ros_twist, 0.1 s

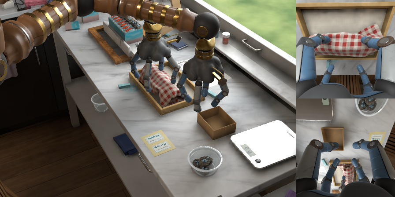R 728 -235 133, 0 0 -100, -71 70 1, 68, tips 0 -44 179, 44 0 179, 0 43 179, -44 0 179. L 684 45 76, 1 0 -100, 71 -70 0, 132, tips 0 76 179, 76 0 179, 0 -76 179, -76 0 179. Base. Camera 133 -1141 965, 32 73 -61, 90 -43 -4

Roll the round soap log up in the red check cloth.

right_twist: {linear: {x: 0.000, y: 0.000, z: 0.000}, angular: {x: 0.00, y: 0.00, z: 0.00}}
right_gripper: {position: 0.067}
right_thumb: {thumb_x: 0.000, thumb_y: 0.000, thumb_z: 0.000}
right_index: {index_x: 0.000, index_y: 0.000, index_z: 0.000}
right_middle: {middle_x: 0.000, middle_y: 0.000, middle_z: 0.000}
right_ring: {ring_x: 0.000, ring_y: 0.000, ring_z: 0.000}
left_twist: {linear: {x: 0.024, y: 0.011, z: 0.019}, angular: {x: 0.00, y: 0.00, z: 0.00}}
left_gripper: {position: 0.125}
left_thumb: {thumb_x: 0.000, thumb_y: -0.051, thumb_z: 0.000}
left_index: {index_x: -0.035, index_y: 0.003, index_z: 0.002}
left_middle: {middle_x: 0.000, middle_y: 0.052, middle_z: 0.001}
left_ring: {ring_x: 0.046, ring_y: 0.001, ring_z: 0.000}
cmd_vel: {linear: {x: 0.000, y: 0.000}, angular: {z: 0.00}}
